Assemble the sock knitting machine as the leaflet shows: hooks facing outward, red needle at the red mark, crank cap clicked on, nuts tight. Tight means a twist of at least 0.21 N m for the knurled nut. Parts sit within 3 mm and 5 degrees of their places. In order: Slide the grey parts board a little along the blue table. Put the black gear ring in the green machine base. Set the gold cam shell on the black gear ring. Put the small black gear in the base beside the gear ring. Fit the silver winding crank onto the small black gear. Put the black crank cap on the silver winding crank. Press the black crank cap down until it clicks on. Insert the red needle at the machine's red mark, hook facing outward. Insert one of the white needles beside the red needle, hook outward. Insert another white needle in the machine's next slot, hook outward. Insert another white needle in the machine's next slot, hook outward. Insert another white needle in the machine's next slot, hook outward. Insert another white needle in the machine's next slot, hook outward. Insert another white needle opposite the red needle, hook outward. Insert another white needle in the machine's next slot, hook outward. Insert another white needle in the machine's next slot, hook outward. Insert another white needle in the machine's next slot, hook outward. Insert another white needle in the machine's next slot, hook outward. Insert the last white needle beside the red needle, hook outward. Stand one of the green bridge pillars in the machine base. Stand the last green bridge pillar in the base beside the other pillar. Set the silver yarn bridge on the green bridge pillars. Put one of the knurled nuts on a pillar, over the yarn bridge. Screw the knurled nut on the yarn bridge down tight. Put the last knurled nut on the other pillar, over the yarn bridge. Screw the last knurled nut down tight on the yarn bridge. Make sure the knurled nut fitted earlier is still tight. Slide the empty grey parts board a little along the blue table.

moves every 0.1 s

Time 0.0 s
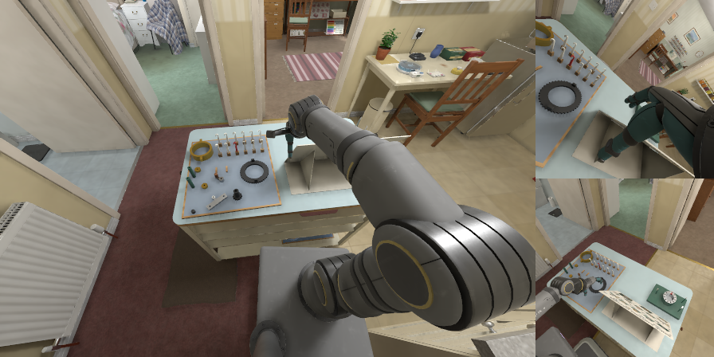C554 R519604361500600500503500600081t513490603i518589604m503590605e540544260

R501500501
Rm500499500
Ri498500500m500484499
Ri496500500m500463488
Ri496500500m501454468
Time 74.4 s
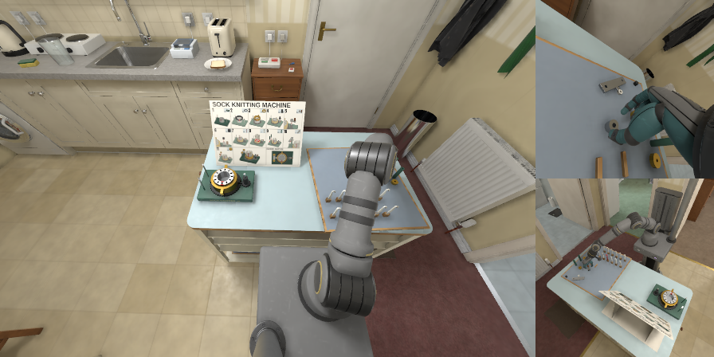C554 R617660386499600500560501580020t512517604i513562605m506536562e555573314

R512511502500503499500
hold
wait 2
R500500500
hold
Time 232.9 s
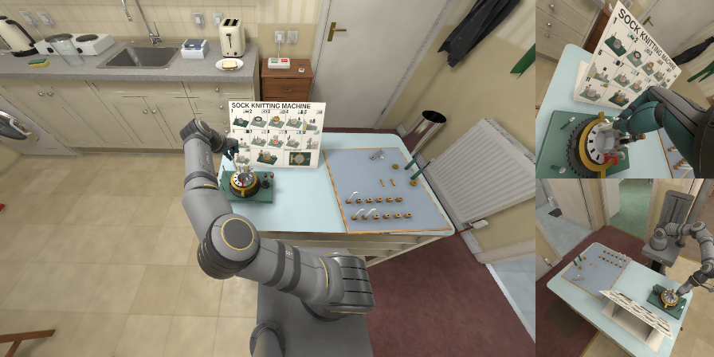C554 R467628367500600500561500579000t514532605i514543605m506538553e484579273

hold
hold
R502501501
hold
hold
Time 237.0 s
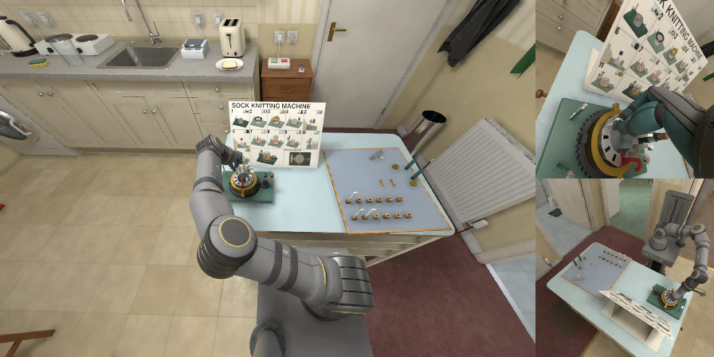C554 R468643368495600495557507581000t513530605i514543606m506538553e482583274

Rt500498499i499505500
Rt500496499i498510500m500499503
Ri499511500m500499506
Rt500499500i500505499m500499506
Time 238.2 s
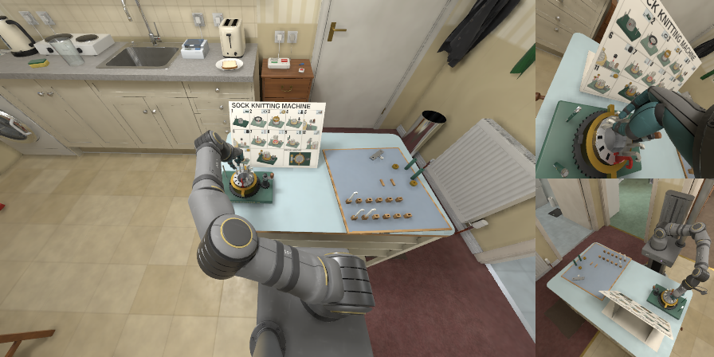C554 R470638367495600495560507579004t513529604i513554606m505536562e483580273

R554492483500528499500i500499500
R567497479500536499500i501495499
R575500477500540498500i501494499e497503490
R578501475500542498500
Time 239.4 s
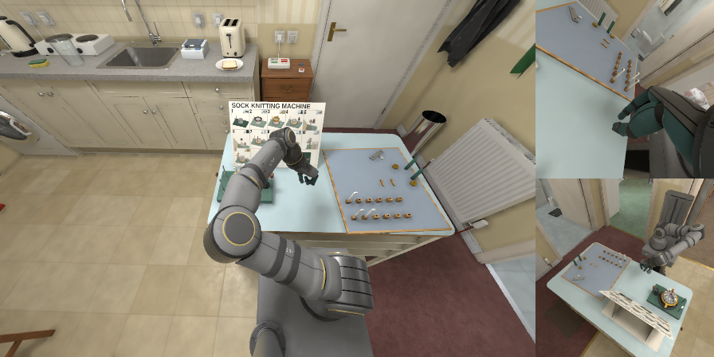C554 R539637345497600502592504462001t513529604i513550605m505536562e485581280

R579501475499542499500e520506552
R579502475498542499500
R578502475498542499500
R578502475498542499500
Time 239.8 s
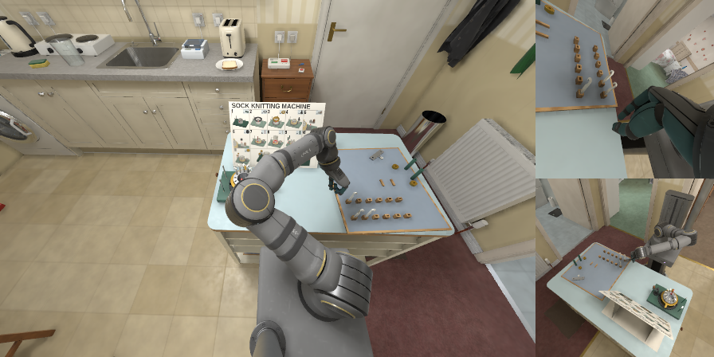C554 R564638337499600502565502424001t513529604i513550605m505536562e493583297

R578502475499542499500
R576504475499541499500
R572509476499539499500
R560515480499532500500
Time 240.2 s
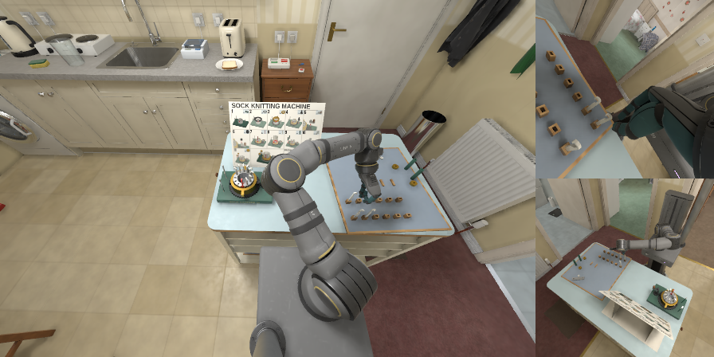C554 R589639328500600500523501403001t513529604i513550605m505536562e512585315

R542521486499522500500
R523521492500512500500
R510514497
hold
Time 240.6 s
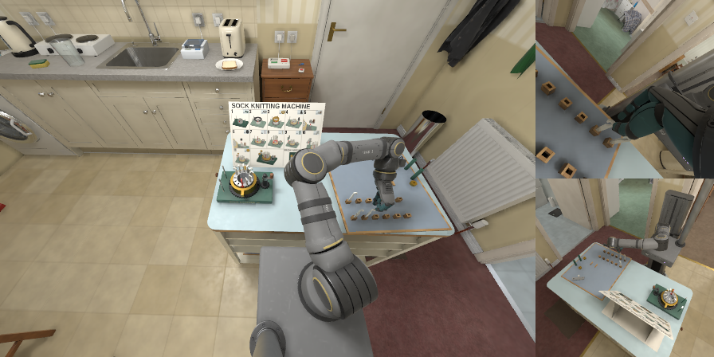C554 R599646325499600500503500400001t513529604i513550605m505536562e524588321

hold
hold
hold
R500505499t500498500i500502500
R500510499500499500500e498508502
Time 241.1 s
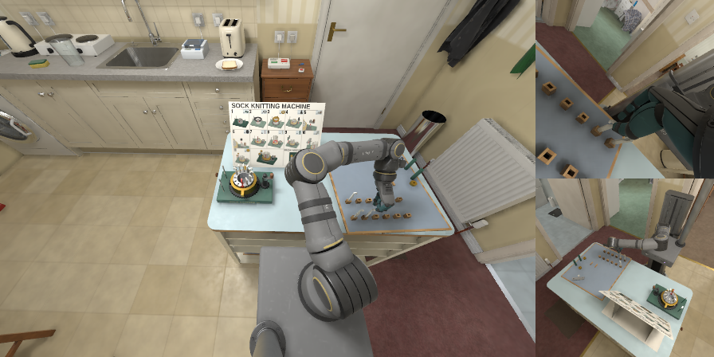C554 R600646325500600500503500400002t513529604i513550605m505536562e524589322

R500514499
R500514500
R500510500
hold
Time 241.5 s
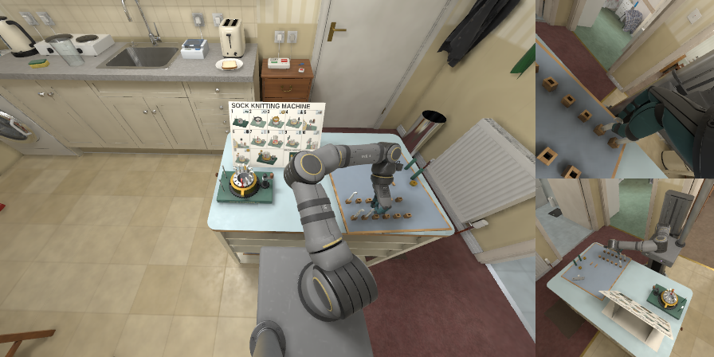C554 R600651325500600500504500400004t513527604i513552605m505536562e524591322

R501502500
hold
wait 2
Rt500504500i500496500
hold
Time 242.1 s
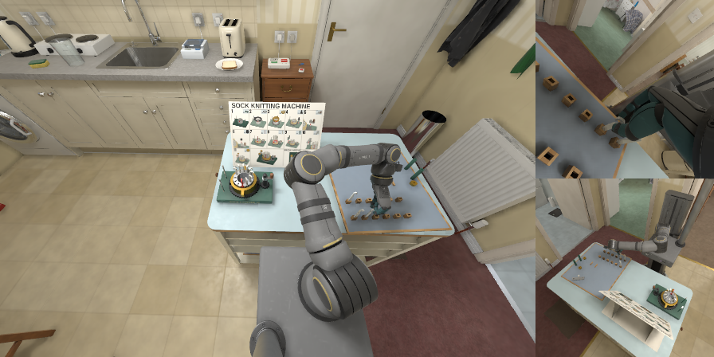C554 R600651325500600500504500400003t513528604i513551605m505536562e524591322

Rt500504500i500495500
Rt500504500i501495500
Rt500504500i501495500
Rt500504500i501495499
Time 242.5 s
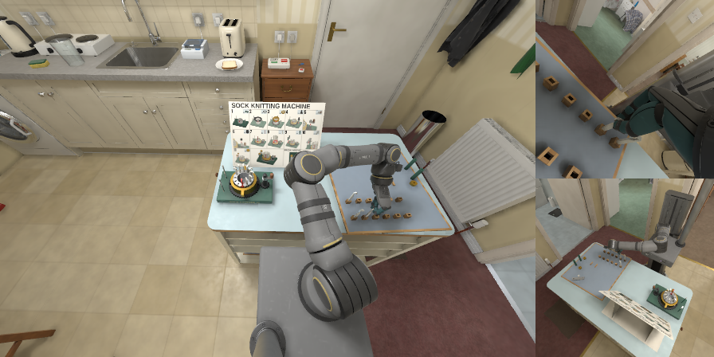C554 R600651325500600500504500400000t513532605i514546606m505536562e524591322

Rt500502499
Rt501506497i501493497m500500498
R500495500t501508497i501492497m500500497
R500487500t500509497
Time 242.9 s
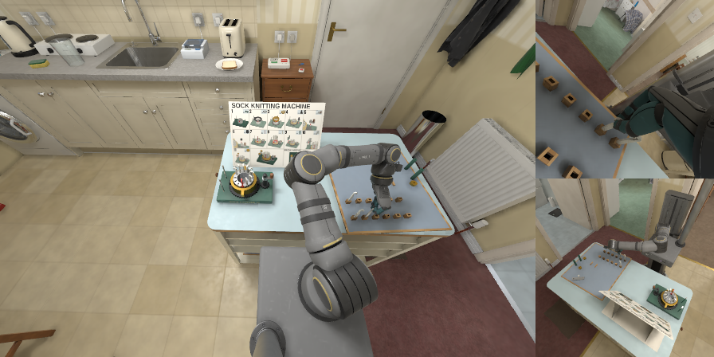C554 R600651324500600500504500400000t513533604i514544605m505536561e524591322

R500476500500499500500m500500497
R500468501t500506498i501494498
R495459503500496500500t501503499i501496499m500500497
R487450507500492500500
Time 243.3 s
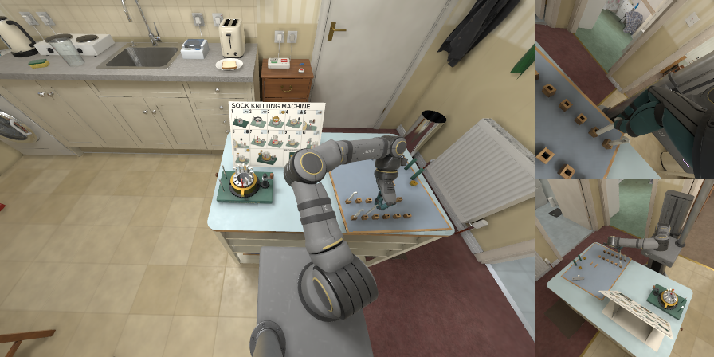C554 R599642325500600500506500400000t513533604i514545606m506536557e523587321

R474448513500484500500
R458455521500475500500
R445468529500466500500t501505499e448487465
R435480534499460500500t501506498i501494498m500501500
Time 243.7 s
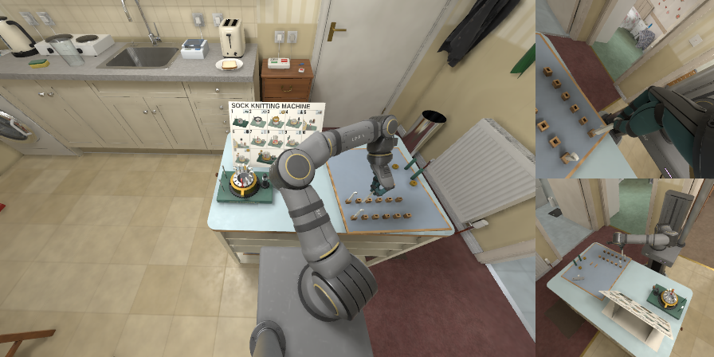C554 R588627331500600501529501404000t513533604i514544606m506536556e512580313

R429487535499456500500t501507498m500501499
R426491535499455500500t501507498i501492497m500501498
R425492534500454501500t501508498
R425492533500453501500m500500498
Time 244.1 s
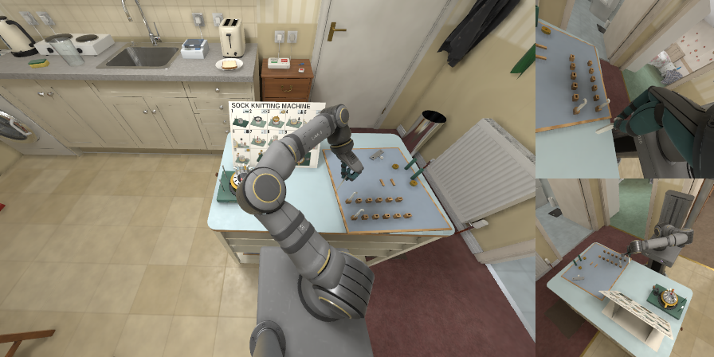C554 R565623342501600500572500430000t513533604i514544605m506538554e495578297

R424491531500452501500t501508497
R423491529500452501500e479495453
R423491526500451501500
R422492524500450500500t501505498i500495498
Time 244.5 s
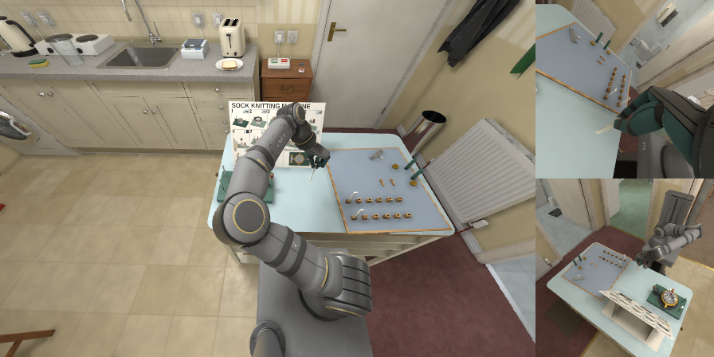C554 R540620352500600500598500478000t513533604i514544605m506537553e488577282

R421492521500450500500t501503499i500497499m500500501
R420491519500449500500m500500502
R420491516500448501500t501505499i501496499m500500503
R420490513500448501500i501494498m500500502
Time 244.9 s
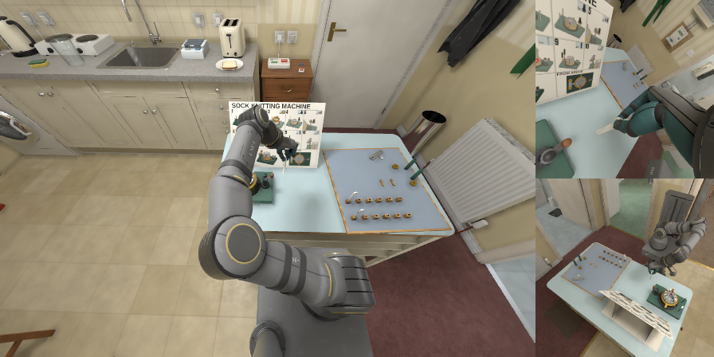C554 R514618359501600500594499535000t513533604i514545606m506537555e487573269

R419491510500447501500t501506498
R419490508500447501500t501507497i501493497m500500499
R421493506500448501500t501508497i501493497m500500498
R425497505500450501500e512486495
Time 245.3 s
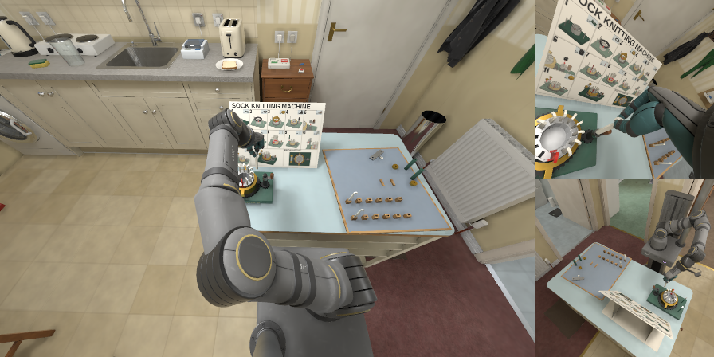C554 R487615362501600499558500581000t513533604i514544605m506537555e490568263

R435509503500456501500m500500498
R448526502500465501500
R465539502500476501500
R481544502500487501500
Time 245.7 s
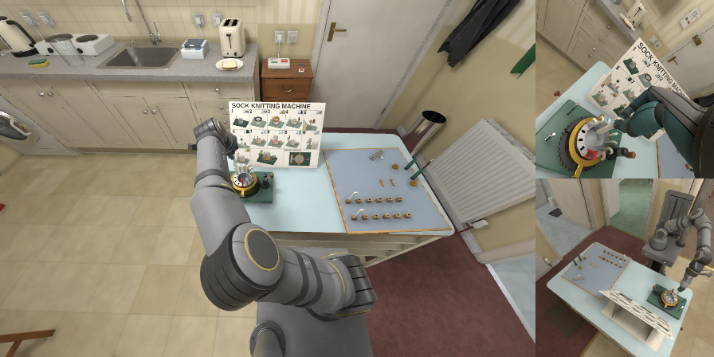C554 R468621363501600500518500598000t513533604i514544605m506537553e492566263

R493537501500494501500
R499523501
Rt501506498i501494498
Rt501503499i500497499m500500501
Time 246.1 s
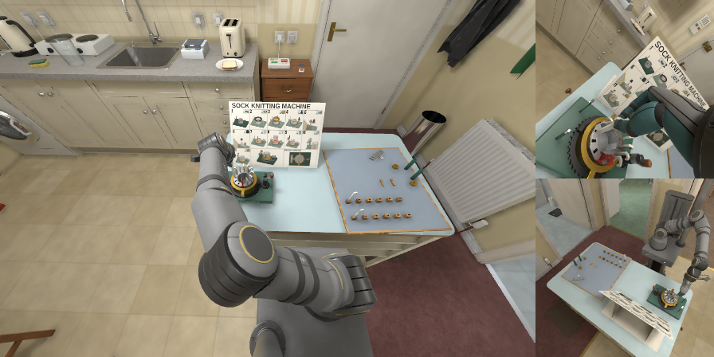C554 R465630363501600500513500599000t513533604i514544605m506537553e491567264

Rm500500502
Rm500500503
R501500501
R501500502501500500500
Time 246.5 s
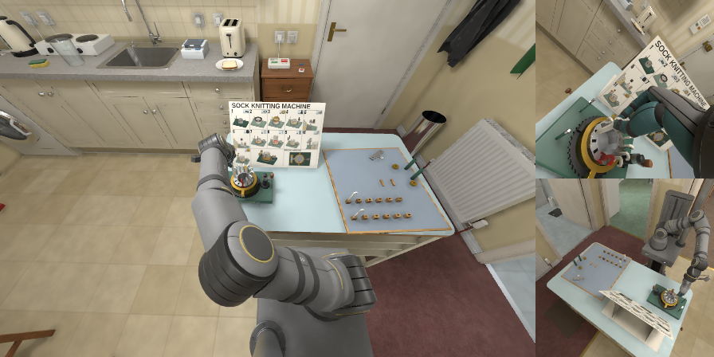C554 R466631363500600500513500599000t513533604i514544605m506537556e491567264

R501501503
R501502503
R501503502
R501504502
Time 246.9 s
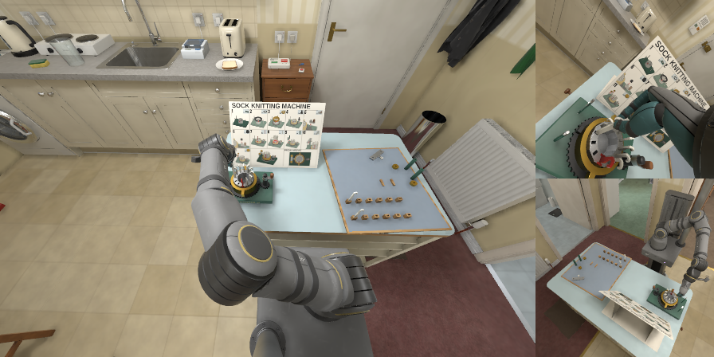C554 R466631364501600501513499599000t513533604i514544605m506537556e490568265

R501504501
hold
R501503500
R501504500
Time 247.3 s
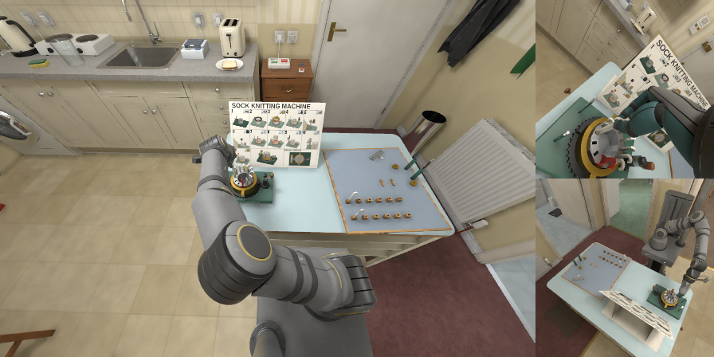C554 R466632364501600501513499599000t513533604i514544605m506537556e490568265

R501505500
hold
hold
hold
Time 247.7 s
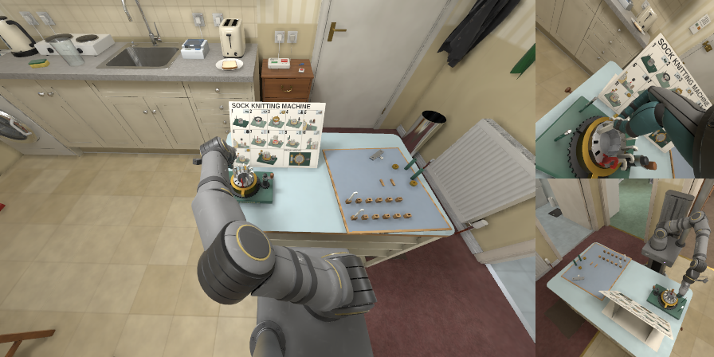C554 R466634364501600501513499599000t513533604i514544605m506537556e490569265

hold
R502511499502500501500
R502521498504500501500
R502527497504500501500
R502525498503500501500
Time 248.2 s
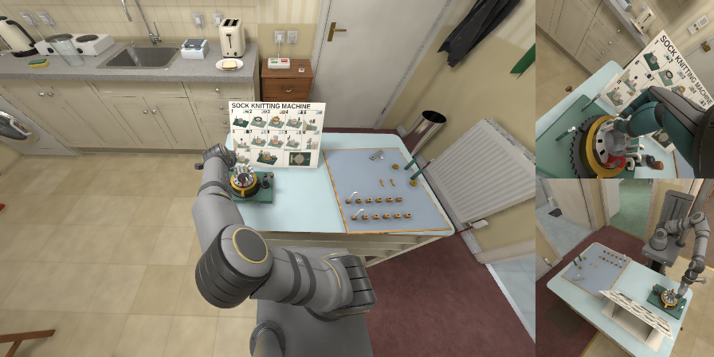C554 R466639363500600504513496599000t513533604i514544605m506537556e489570264

R502517499
hold
hold
hold
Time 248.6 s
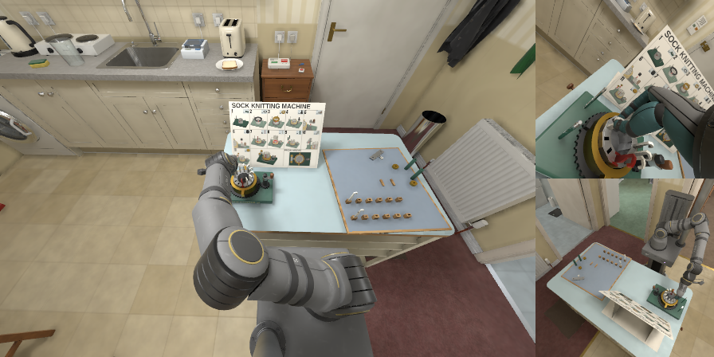C554 R466643363499600505513495599000t513533604i514545605m506537556e488571264

Rt501503499i501498499
Rt500501500i500499500
Rt500499500i500501500
Rt500498500
Rt500498500i500502500
Rt500498500
hold
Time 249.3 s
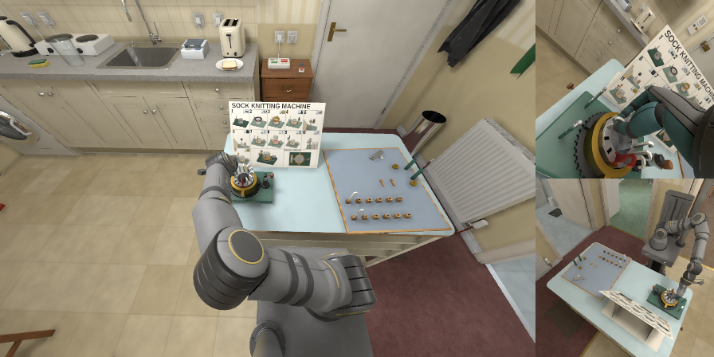C554 R466643363499600505513495599000t513530604i514547605m506537556e488571264

Ri499503500m500499503
hold
Rm500500502
R501498501
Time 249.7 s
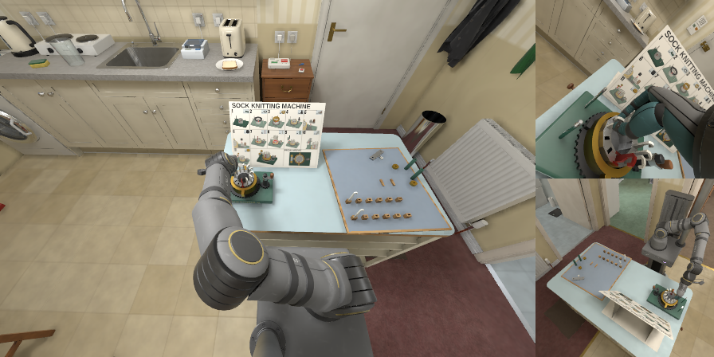C554 R466643363499600505513495599000t513530604i513547605m506537559e488571264

R501489501i500503500
R504479500500502500500i499504500
R514473496500509500500i500502500
R527474492500519500500m500500501
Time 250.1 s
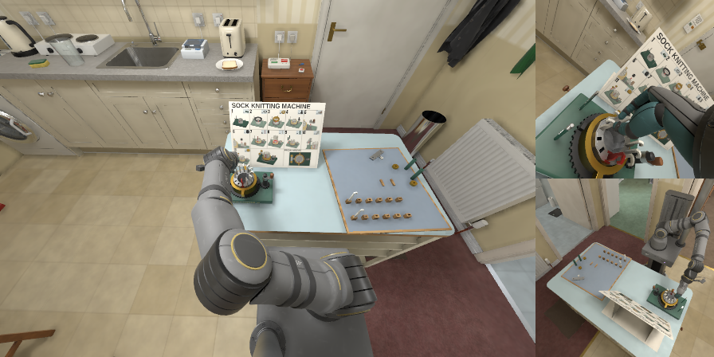C554 R468637362499600505518495598001t513530604i513550605m506537559e489570262

R546483486500532500500i500499500m500500502e492512479
R562492482499543500500e488520479
R573499478499551500500
R578503477499554500500m500500501
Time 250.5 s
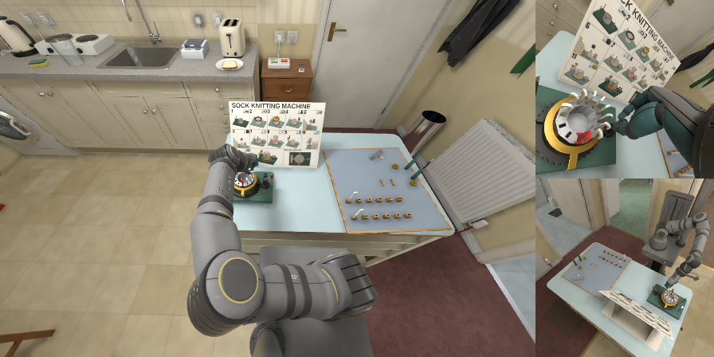C554 R487634356501600504560496580001t513530604i513549605m506537561e486574256

R580504476499556500500
R581505476499556500500m500500501
R581506476499556500500
R581506476499556500500
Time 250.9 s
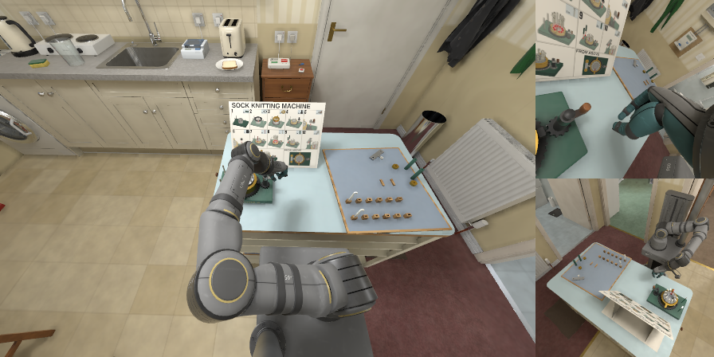C554 R513636348502600502595498530001t513530604i513549605m506537562e483580258

R581506476499556500500
R581506476499556500500
R581506476499556500500e502512555
R581507475499556500500
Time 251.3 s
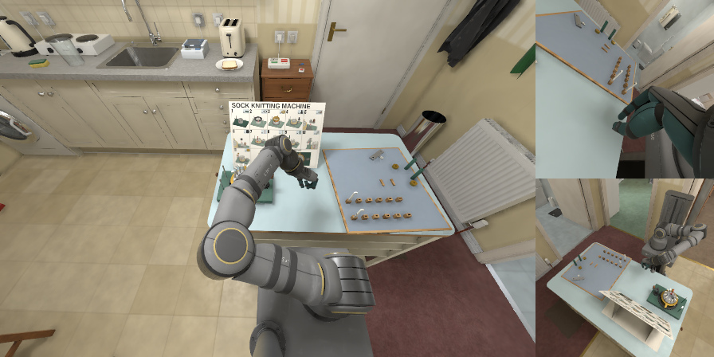C554 R539638340502600501595498468001t513530604i513549605m506537562e482583272

R581506476500556500500
R581506476500556501500
R581506476500555501500
R580506475500555501500
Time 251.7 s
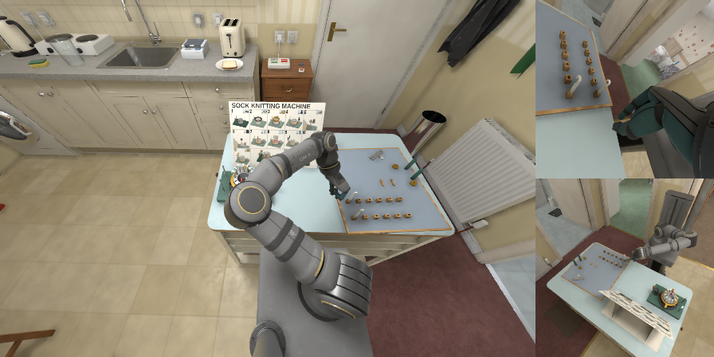C554 R565640332500600500557499418001t513530604i513549605m506537562e490585295

R576507476500552500500
R570508477501548500500
R554512482500536500500e554512543
R536516488501524500500
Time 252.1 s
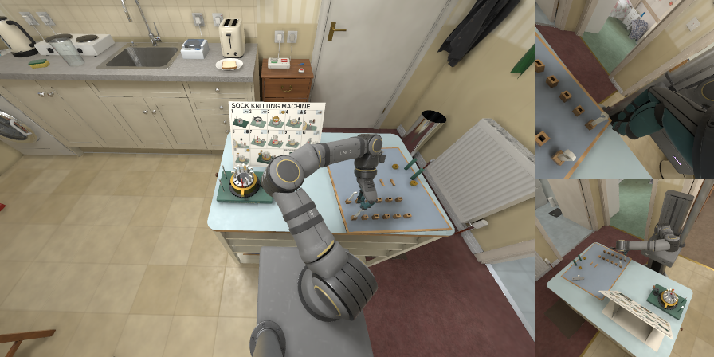C554 R586643325500600500510500401001t513530604i513549605m506537562e509587315

R518513494500512500500
hold
hold
R501501500
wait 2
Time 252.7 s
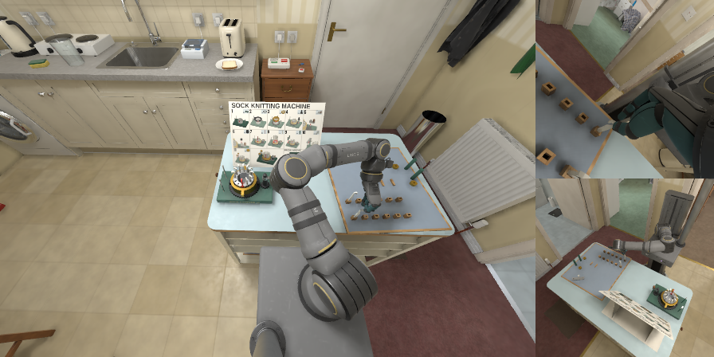C554 R589646324500600500503500400001t513530604i513549605m506537562e514590318

hold
R500505500t500497500i500502500
R500510499500499500500
R500514499
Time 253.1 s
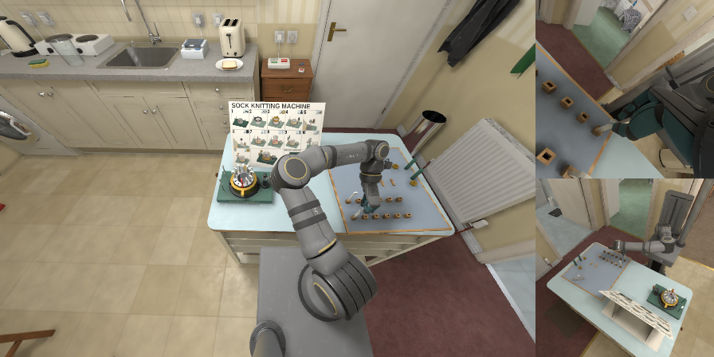C554 R589648324500600500504500400004t513527604i513551605m506537562e514590319

R501514500
hold
R501505500
hold
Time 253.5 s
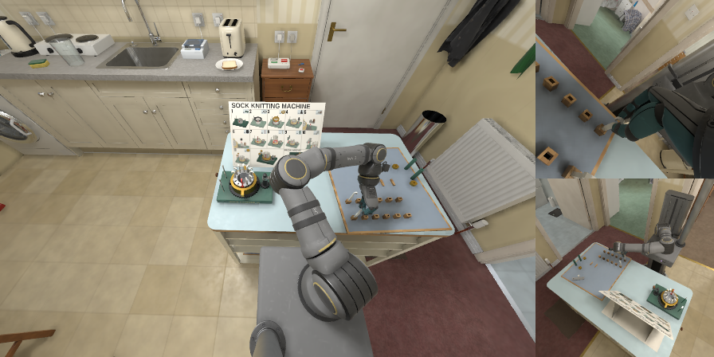C554 R589651324500600500504500400004t513527604i513551605m506537562e514592319

hold
hold
Rt500504500i500497500
hold
Ri500496500
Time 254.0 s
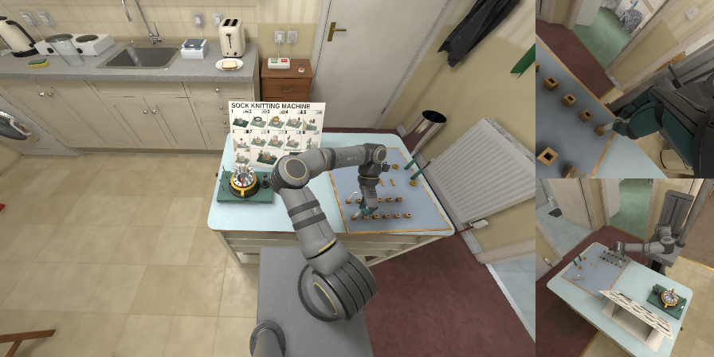C554 R589651324500600500504500400000t513530604i513549605m506537562e514592319

Rt500503500i501496500
Rt500503500i501496500
Rt499503500i500496500
Rt499500500i500499500
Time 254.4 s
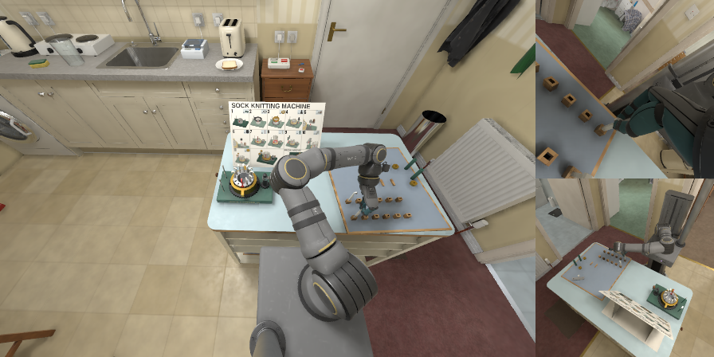C554 R589651324500600500504500400000t513532604i514546606m506537562e514592319

Rt500504498i500495498m500500499
R500495500i501495498m500500497
R500486500t501506498i501494498
R500476501500499500500m500500497
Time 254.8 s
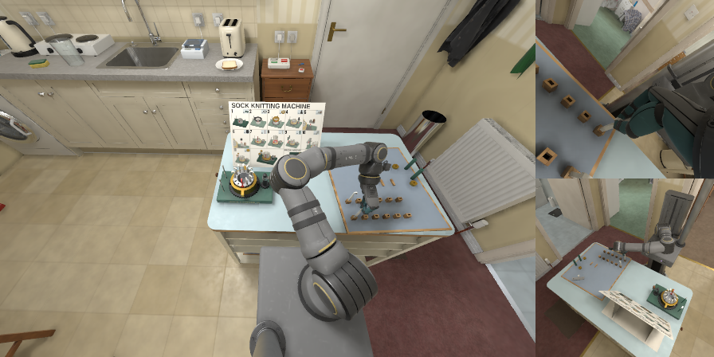C554 R589649324500600500504500400000t513532604i514545605m506537559e514591319

R499467501500498500500m500500497
R492461506500494500500t501506498
R482458514500486500500m500500497
R466462526500475500500i501494498e468488475
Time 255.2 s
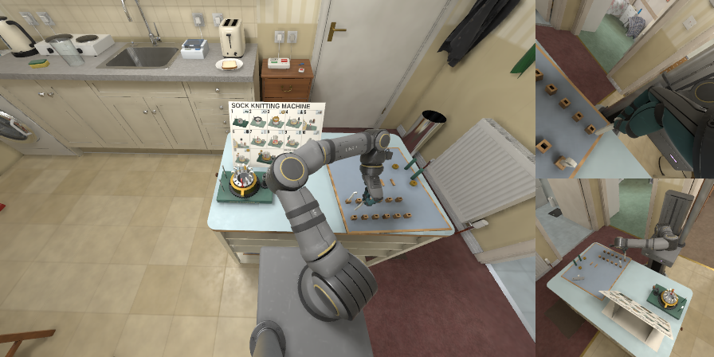C554 R585636327500600500514500401000t513533604i514545605m506537556e512586315

R451471538500463500500t501507498i501493497m500500498
R439480545500455500500m500500498
R433486548500450500500
R430488548500447500500
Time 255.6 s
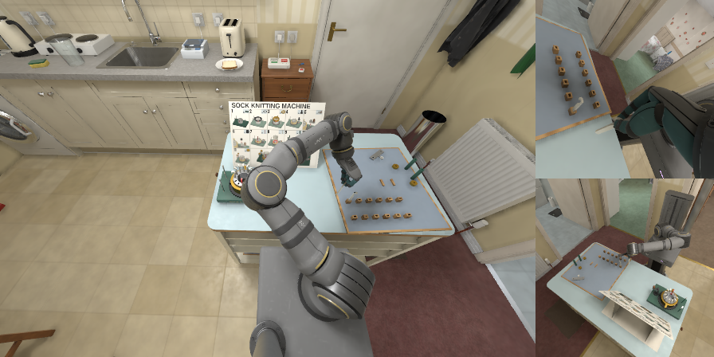C554 R566629341501600500559500420000t513533604i514544605m506537554e498583304

R429489547499446500500
R427489544499444500500
R426488541500443501500e480491457
R424487537500440501500
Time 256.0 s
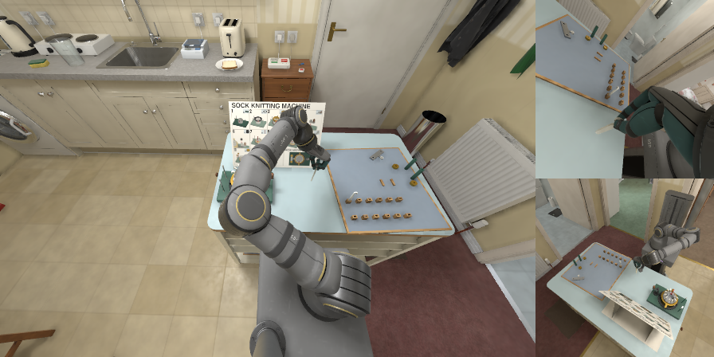C554 R542626356500600500596499471000t513533604i514544605m506537554e489580289

R422486533500438501500
R421486527500435500500
R420486521501434501500
R420486513501433501500
